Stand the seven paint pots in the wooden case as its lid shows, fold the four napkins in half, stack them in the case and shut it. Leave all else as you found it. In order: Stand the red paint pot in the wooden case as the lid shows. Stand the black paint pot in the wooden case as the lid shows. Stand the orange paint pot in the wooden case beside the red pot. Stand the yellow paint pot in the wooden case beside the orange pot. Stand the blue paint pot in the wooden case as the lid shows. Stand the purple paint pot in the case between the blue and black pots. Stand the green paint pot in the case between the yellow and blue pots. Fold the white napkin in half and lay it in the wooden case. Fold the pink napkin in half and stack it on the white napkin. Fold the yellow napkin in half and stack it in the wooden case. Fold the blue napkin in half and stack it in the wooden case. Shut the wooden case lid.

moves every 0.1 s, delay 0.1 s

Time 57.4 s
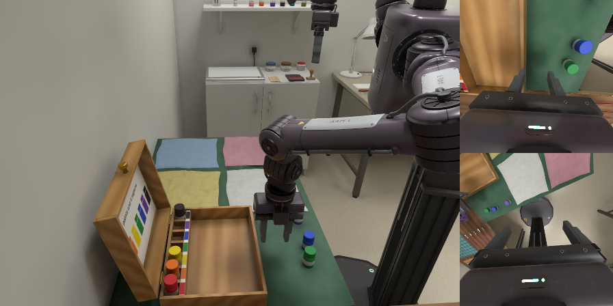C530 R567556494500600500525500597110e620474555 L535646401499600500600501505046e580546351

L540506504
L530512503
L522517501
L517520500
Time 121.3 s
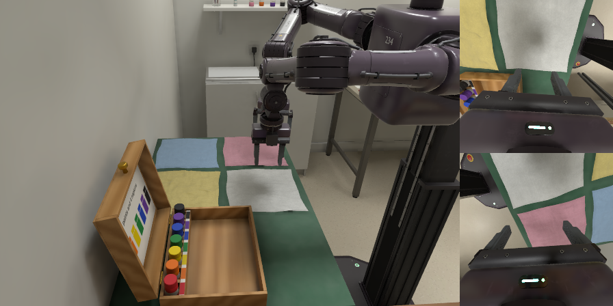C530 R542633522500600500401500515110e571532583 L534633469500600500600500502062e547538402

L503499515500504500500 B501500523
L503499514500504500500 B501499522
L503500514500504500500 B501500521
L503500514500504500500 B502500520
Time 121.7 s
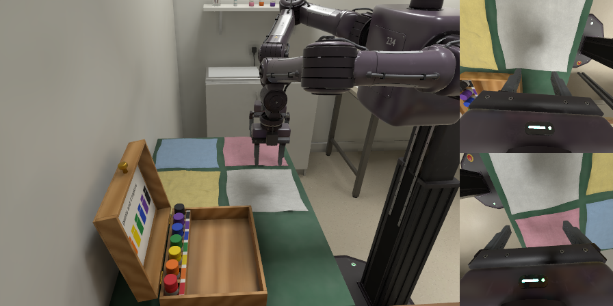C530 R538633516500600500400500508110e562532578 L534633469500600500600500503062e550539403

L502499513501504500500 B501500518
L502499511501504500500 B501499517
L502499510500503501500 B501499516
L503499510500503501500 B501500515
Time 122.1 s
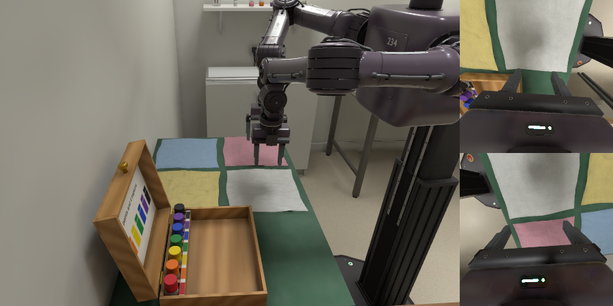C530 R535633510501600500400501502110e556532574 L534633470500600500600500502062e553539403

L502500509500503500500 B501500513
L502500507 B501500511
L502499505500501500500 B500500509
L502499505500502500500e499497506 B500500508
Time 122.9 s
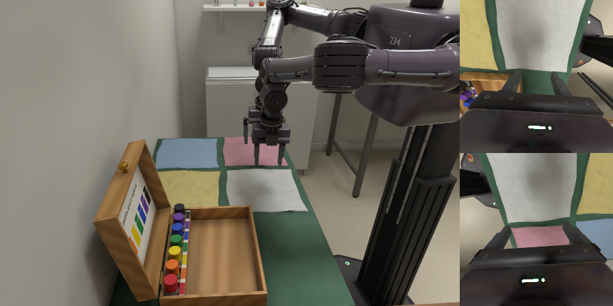C530 R533633505501600500400501497110e549531569 L534633470500600500600500503062e556538404

hold
hold
hold
R501501499 L501501499
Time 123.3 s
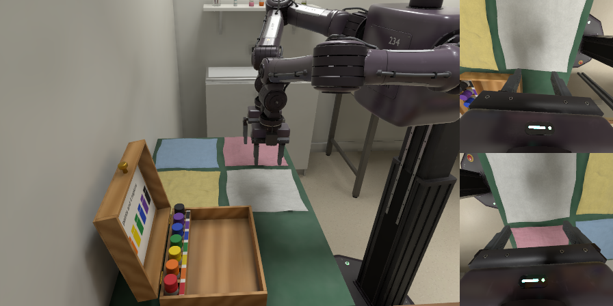C530 R533633505501600500400501497110e549531569 L534633470500600500600500503062e556538404

R501508499e499509499 L501508499e500509501
R501516499e499518499 L501516499e500518501
R501522500e499522499 L501522499e500523501
R501525500e498523498 L501525500e500524502
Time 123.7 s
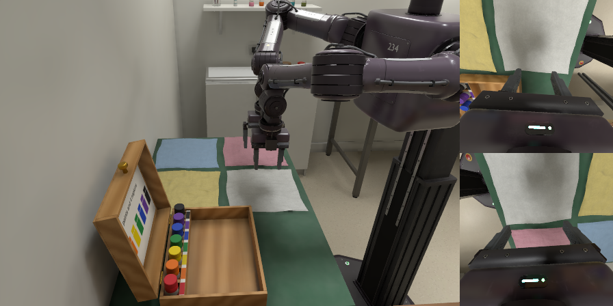C530 R533638505500600500400500497110e549535569 L534638470500600500600500503062e556542404

R502522499e498521498 L502522500e500522502
R502518499e499519499 L501518499e500519501
R501516499e499518499 L501516498e500518500
R501514499e499517499 L502515499e500516501
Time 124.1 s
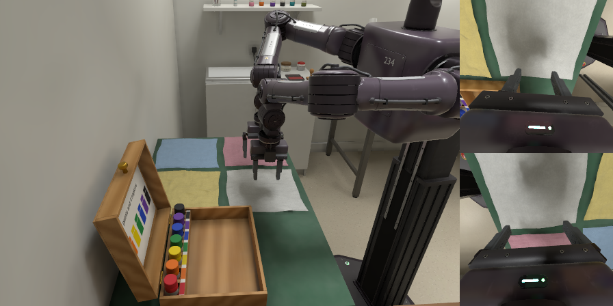C530 R533648505501600500400501497110e548544568 L534648470500600500600500503062e556552405

R501511499e500514499 L501512499e500514501
Re501510500 Le500510500
hold
L502498500
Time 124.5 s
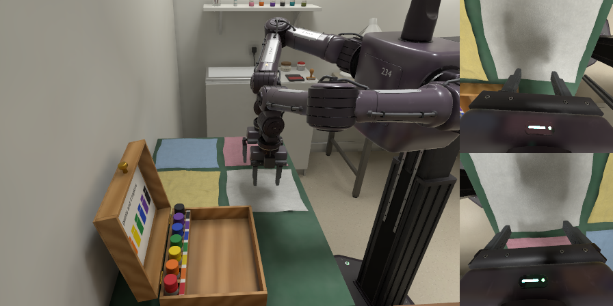C530 R533652505501600500400501497110e549550569 L534652470500600500600500503062e556558404

hold
hold
R501507499500500500488 L501507498e500498503
R501515497500499500471 L502514497500499500500e500497506
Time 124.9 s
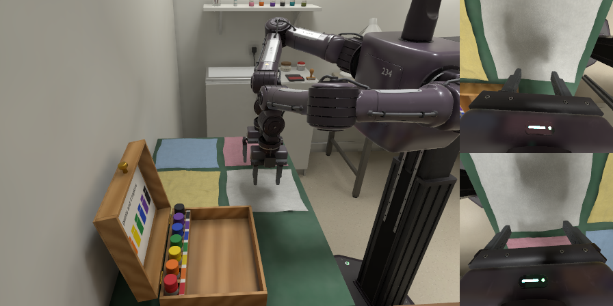C530 R533652505500600500400500497110e549550569 L534652470500600500600500503062e556558404

R501520496 L502519496e499504502
R500521496500499501460 L502521496501499500500e499510500
R500522496500499501468 L502522496501498500500
R501522497500499500481e494514493 L502521496
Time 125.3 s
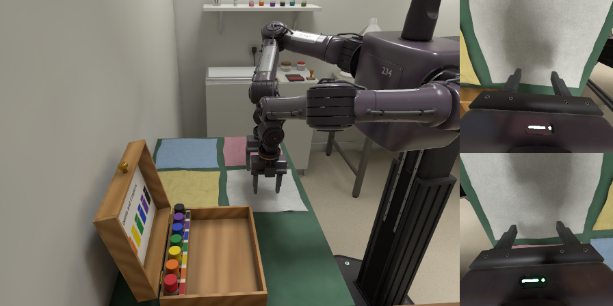C530 R533661503500600500400500495076e546554566 L534661468500600500600500505062e555559405

R501516498500499500500e496514495 L502516497500499501500
R501511499 L502512498
R501509499 L502509499
R501508499 L501508499500500500500
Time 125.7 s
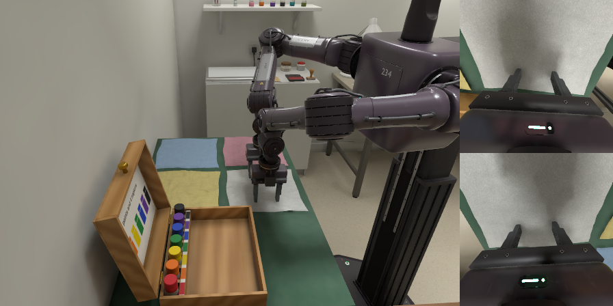C530 R533668503500600500400500494064e544559564 L535668467500600500600500506062e556564405

R501504499
hold
hold
R501502500500500500490 L501502500500500500493
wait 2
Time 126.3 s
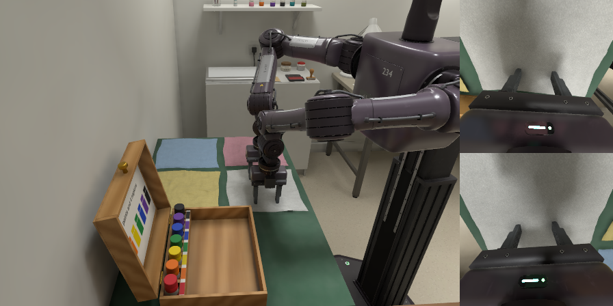C530 R533669503500600500400500494064e544560563 L535669468500600500600500506062e555565406

hold
hold
L501502499
R501502500500500500492 L501502499500500500490
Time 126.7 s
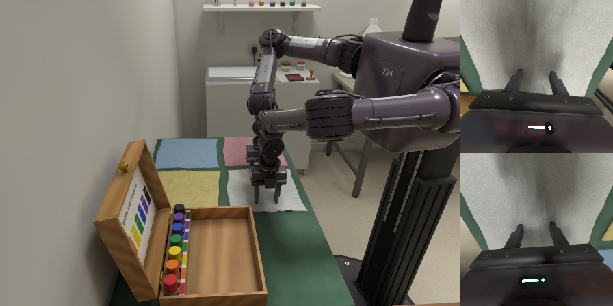C530 R533669503500600500400500494055e544560563 L535669468500600500600500506056e556565406

hold
hold
hold
R501503500501500500491 L501502499500500500493
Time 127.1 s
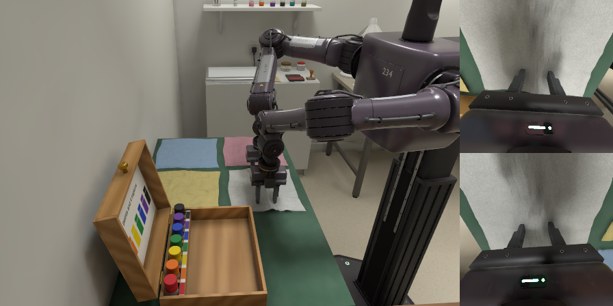C530 R533669502500600500400500494047e544560564 L535669468500600500600500506046e555565406

hold
R501503500500500500500
L501502499500500500497
R501503500500500500491 L501502499500500500490
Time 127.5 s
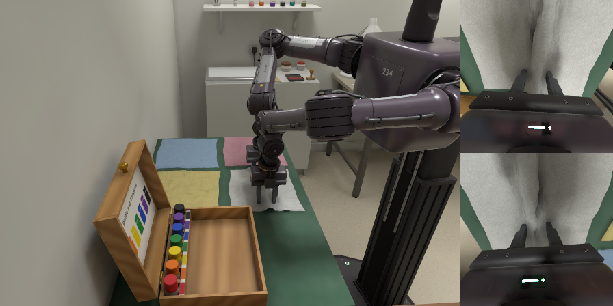C530 R532669502500600500400500494039e544560563 L535669468500600500600500506037e555565406

hold
hold
hold
R502503500500500500492 L501502499500500500492
hold
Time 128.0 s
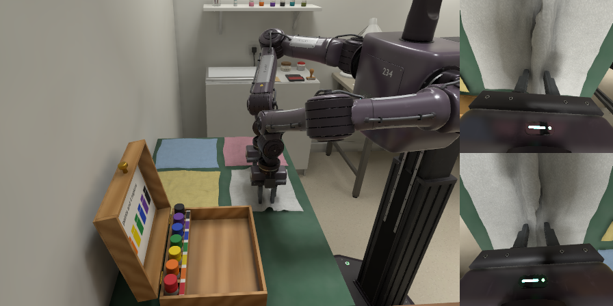C530 R532669502500600500400500494025e544560563 L535669468500600500600500506024e555565406

hold
hold
R501503500501500500490 L501502499500500500492
hold
hold
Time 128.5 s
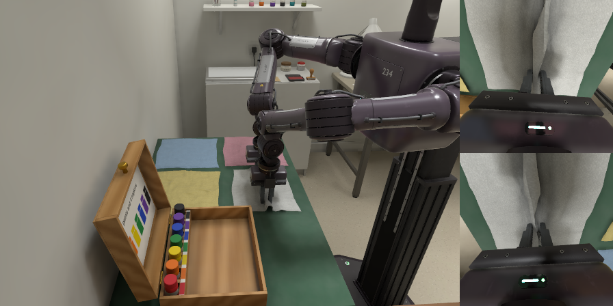C530 R533669502500600500400500494015e544560563 L535669468500600500600500506015e555565406

hold
hold
hold
R501500499 L501500499
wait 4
R501500500500500500494 L501500499500500500493
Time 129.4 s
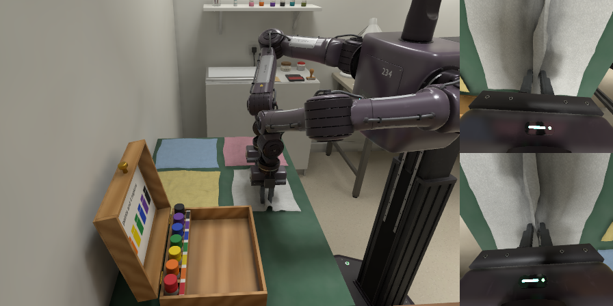C530 R533669502500600500400500494014e544560563 L534669468500600500600500506015e556565406

hold
hold
hold
hold
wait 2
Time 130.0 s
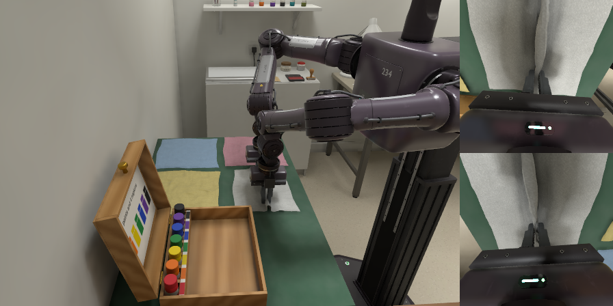C530 R532669502500600500400500494008e544560563 L534669468500600500600500506009e556565406

L501501500
R501501500
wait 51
R501497500 L501497500
R501492500 L501492499
R501485499 L501485499
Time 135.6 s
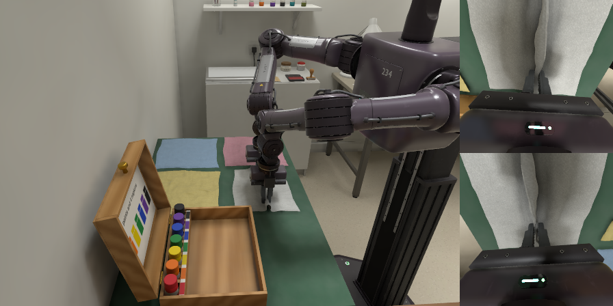C530 R532669502500600500400500494008e544559563 L534669468500600500600500506008e555565406

R502479499 L502480499
R502477499 L502477499
R501477499 L502477499
R501477500 L501476500
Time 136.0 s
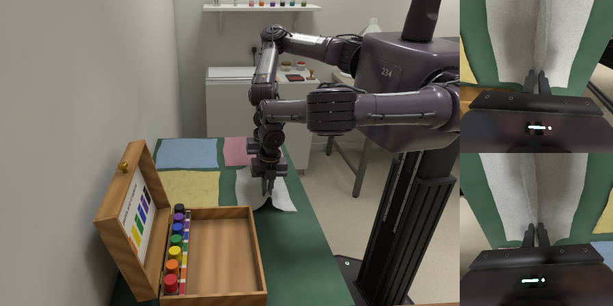C530 R533660502500600500400500494008e546556565 L535660468500600500600500506008e556561404

R501476500500500500500 L501477500e501486499
R501477499e504488503 L501477499e501479500
R501477499e503487502 L501477499e502476501
R502477500 L501476499e503479499
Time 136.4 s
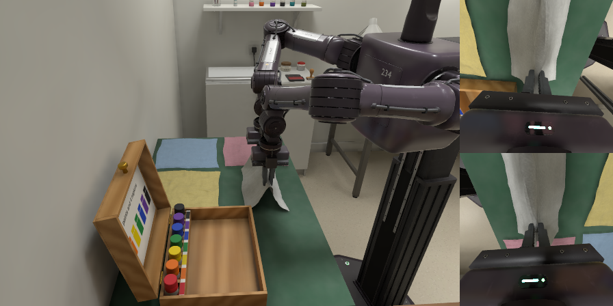C530 R532650502500600500400500494008e548552568 L534650468500600500600500506008e556553403

R502477499 L502477499
R501477499500500500500 L501478499
R500479499e504486501 L501479499e503484500
R501484500e503484499 L502484499e503483502
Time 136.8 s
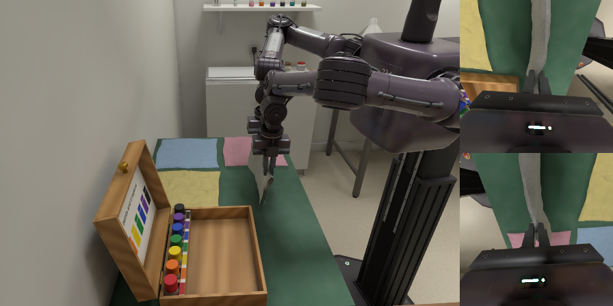C530 R533640502500600500400500494008e550548569 L535640468500600500600500506008e557546402

R502489500e502488498 L502489499e502488502
R502494499 L501494499e501495502
R501498499 Le501497501
hold
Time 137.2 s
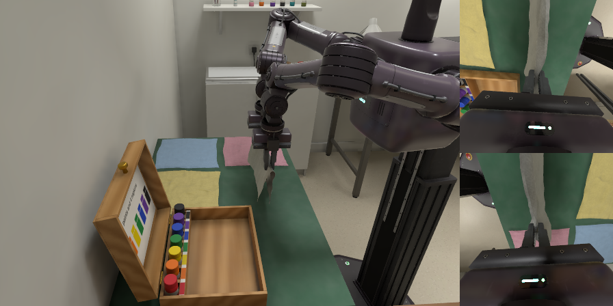C530 R533636503500600500400500494008e551542569 L535636467500600500600500506008e559540402

hold
hold
hold
hold
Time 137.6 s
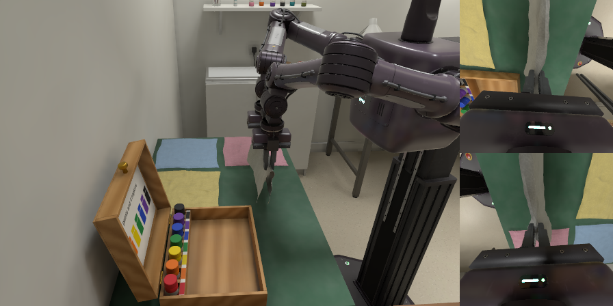C530 R533636503500600500400500494008e551543569 L535636467500600500600500506008e559540403

hold
L502500498
hold
hold
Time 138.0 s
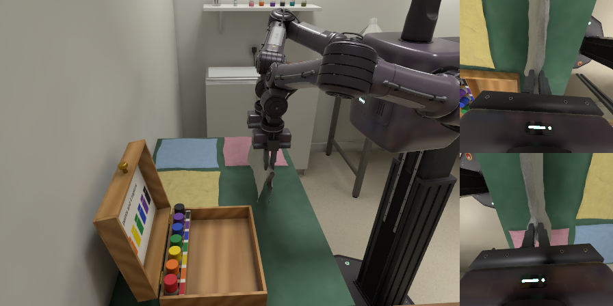C530 R533636503500600500400500494008e551543569 L535636467500600500600500506008e559540402

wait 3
R501499499 L501499498
R501499495 L501499494
R502499490 L502499490
R503499483 L502500483
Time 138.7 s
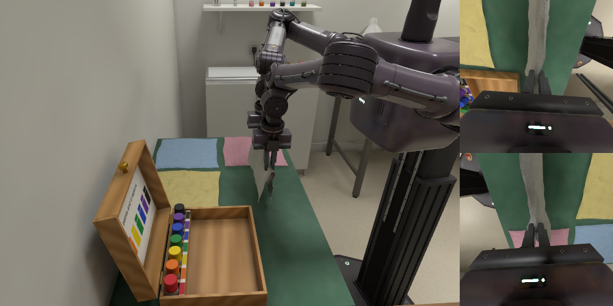C530 R533636502500600500400500494008e551543569 L535636466500600500600500506008e559540401

R503499478 L503500477
R503499471 L503499471
R503500466 L504499466
R503499462e482495464 L504500461
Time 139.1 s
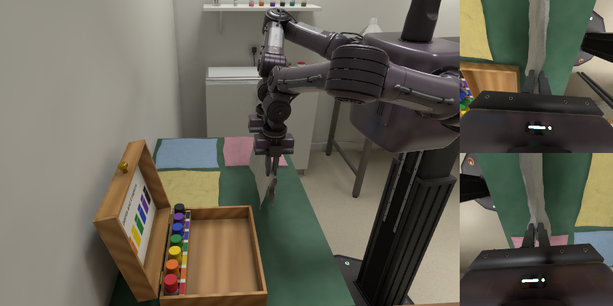C530 R533636493500600500400500494008e545542560 L536636457500600500600500506008e561539393

R504499459e483495460 L504500458
R504499457e485498459 L504499457
R504500457e487502459 L504499457
R504499457e490502458 L504499457
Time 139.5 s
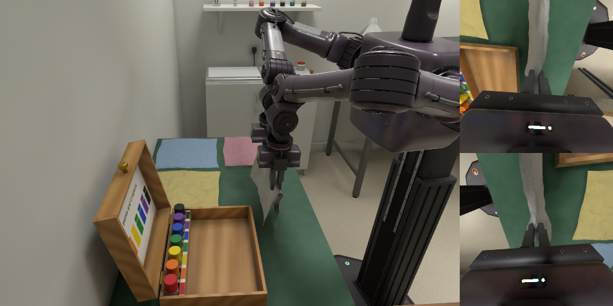C530 R535636475500600500400500494008e538540543 L537636439500600500600500506008e567538378

R504499458e493501459 L504500457
R504499458 L504500458
R504499458 L504499458e523499474
R503499458 L504499458499499500500e524499476
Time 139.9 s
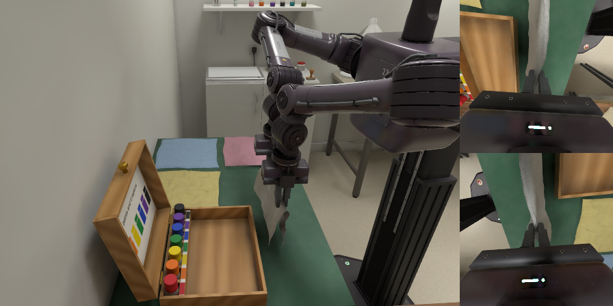C530 R536636456500600500400500494008e535541525 L538636420500600500600500506008e578538364

R503500459 L503499458e524501478
R503500462 L503500461e522502481
R501500465499499500500 L501500465
R497501474 L497501474
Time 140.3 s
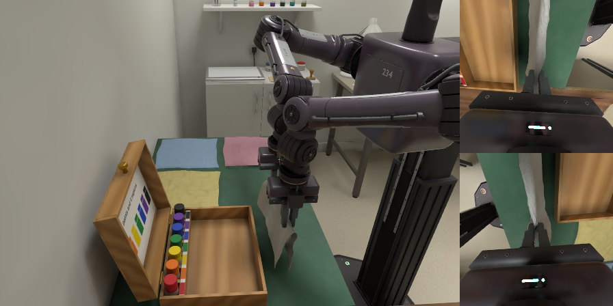C530 R538636437500600501400500494008e536542507 L540636402500600500600500507008e589538354

R492502483499500501500 L492502482499500501500
R487504490500500502500 L488504489499500502500
R484505494500500503500 L485505494500500502500
R482506497499500503500 L482506497500500503500
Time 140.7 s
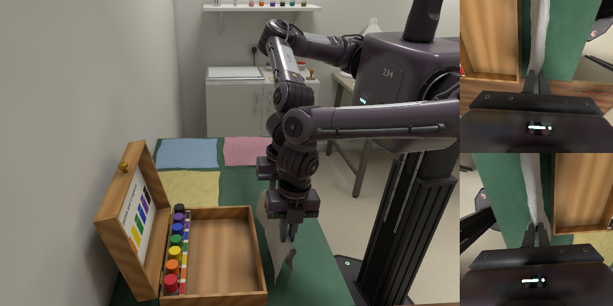C530 R534637428499600500400499493008e539544498 L537638392499600500600501507008e592540351

R480507499499500503500 L480506498500500503500
R478507500500500503500 L479506499499500503500
R478507500500500503500 L478507500499500503500
R478507500500500503500 L478507500500500503500e486502510
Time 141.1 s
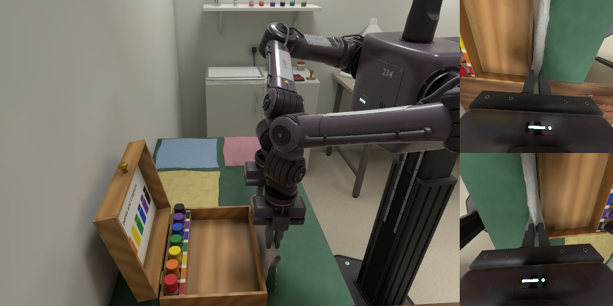C530 R525641426495600500400495493008e539546495 L528641391495600500600505507008e588541354

R479507500500500503500 L479507500500500503500
R481509501499500503500 L480508500500500503500
R481510501499500504500 L481510500500500504500
R482511501500500505500 L482511500499500505500
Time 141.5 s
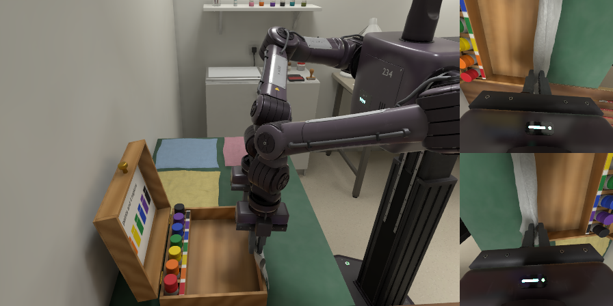C530 R516645425491600499401491493008e539548493 L518645390491600500599509507008e583543357

R483512500500500506500e503507491 L483511500499500506500
R484512500499500505500e503507491 L484512500500500506500
R485511501499500505500 L485511500500500505500
R488508501500500504500 L488509500499500504500
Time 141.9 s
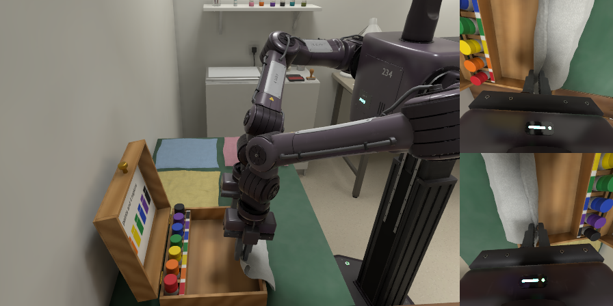C530 R507650425484599499402484493008e540551491 L510650389483599499598517507008e580547359

R491506501500500503500 L491505501499500503500
R496503501 L496503501
L499500501500500501500
hold
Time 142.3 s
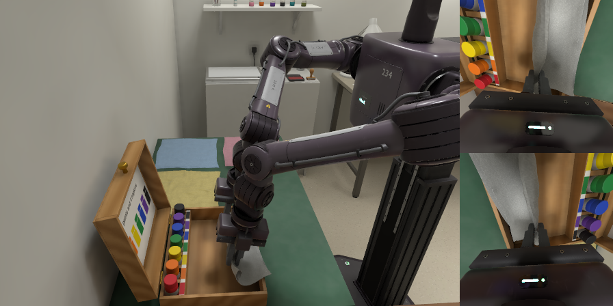C530 R503653424480598499402480493008e541553489 L505654389480598498598520507008e578549360

hold
hold
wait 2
R501499503 L501498502
hold
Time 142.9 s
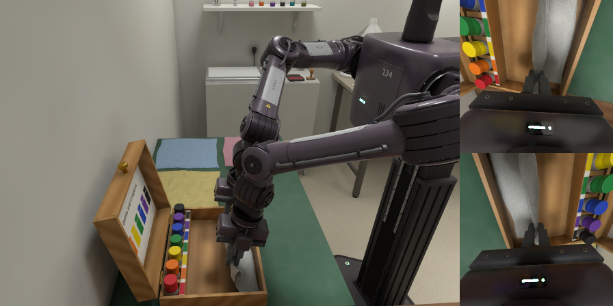C530 R503653424479598499402479493008e541553489 L505654389479598499598521507008e578549360

R501499503
L501499502
hold
hold
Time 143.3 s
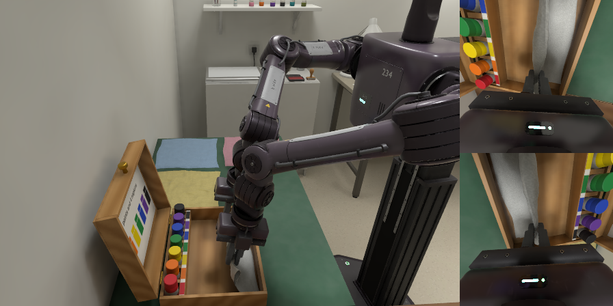C530 R503653425479598499402479493008e540553490 L505653390479598499598521507008e578549360

R497502501500500501500 L498502500
R494505501 L494505500500500501500
R491508501500500502500 L490508500500500502500
R488510501500500502500 L488510500500500502500
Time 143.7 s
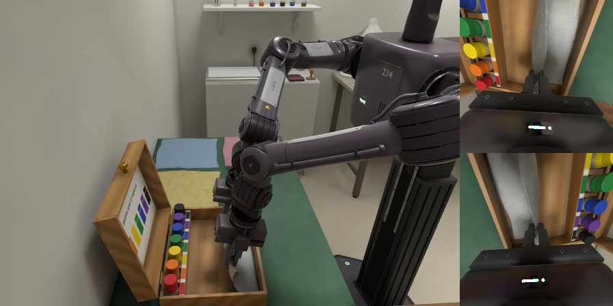C530 R501654425479598499403479493008e541554489 L504655390479598499597521506008e577550361

R487510501500500502500e501519494 L488510500500500502500
R488510501499500502500 L488509501500500502500
R489510501499500502500 L488508501500500502500e493515506
R489508501500500502500e504518492 L489508500500500502500e492513507
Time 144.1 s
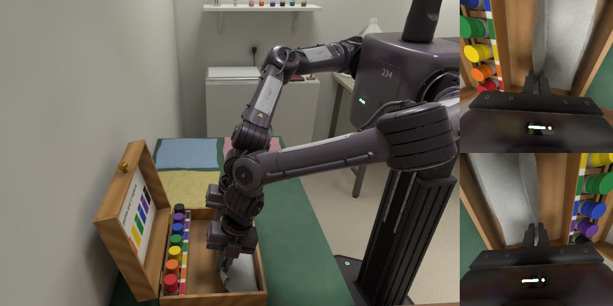C530 R496659424476597498403476493008e541560487 L498659389476597499597524507008e574553363

R490507501 L490508499e492509509
R491507502 L490506500e492509509
R490506501 L490506501
R491506501 L491506501
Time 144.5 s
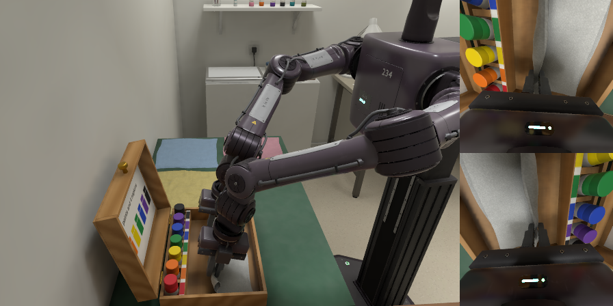C530 R490663424475597498404475493008e543566485 L493663389474597499596526507008e572558366

R492505501 L492505501
R494504502 L493503500
R498501502 L496501500
R500499502500500501500 L500500501499500501500
